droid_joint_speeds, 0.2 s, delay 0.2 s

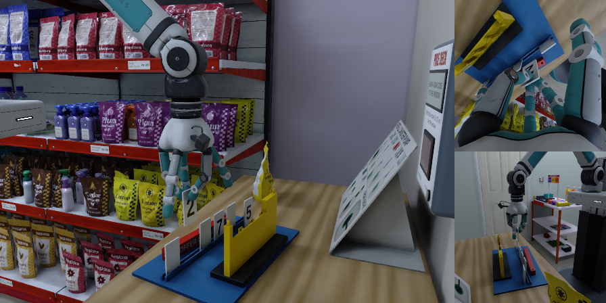R joints 0 40 94 0 45 -159, 638 0 153, 0 0 -100, -93 36 0, 2, tips 0 -8 146, 93 -30 144, 6 7 147, -6 7 147, -95 -31 142. Torso joints 727. Base. Camera 844 -617 380, -20 96 -22, 98 21 0

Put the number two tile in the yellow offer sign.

[-0.03, 0.12, -0.25, 0.08, 0.14, 1.47, 1.00, 0.000, 0.000, 0.000, 0.005, -0.002, -0.003, 0.000, 0.000, 0.000, 0.000, 0.000, 0.000, 0.000, 0.000, 0.000, 0.000, 0.000, 0.000, 0.00]
